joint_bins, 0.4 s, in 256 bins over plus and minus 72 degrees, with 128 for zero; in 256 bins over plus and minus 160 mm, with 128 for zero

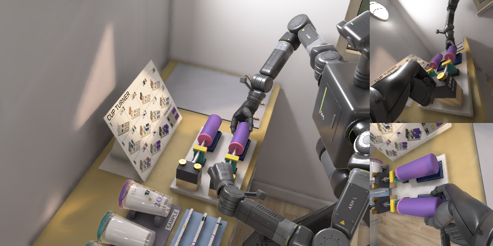R joints 80 91 -119 132 74 -15 103, 296 -213 881, 4 94 -33, 65 -27 -71, 50, tips 10 13 124, 24 78 125, 6 77 125, -10 43 56, -22 42 51. L joints 50 50 -61 98 129 -49 -74, 419 80 919, 1 -54 -84, -4 84 -54, 0, tips 21 -44 80, 18 -46 124, 6 -43 75, -10 -40 67, -22 -39 60. Torso joints 302. Base. Camera 668 1137 2029, -8 -77 -63, -100 6 6

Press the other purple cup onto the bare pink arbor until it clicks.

127 124 129 129 113 127 145 91 128 128 128 128 128 128 128 128 128 128 128 128 128 128 128 128 128 128 128 128 128 128 0 128 128 128 128 129 128 128 128 128 128 128 128 128 128 128 128 128 128 128
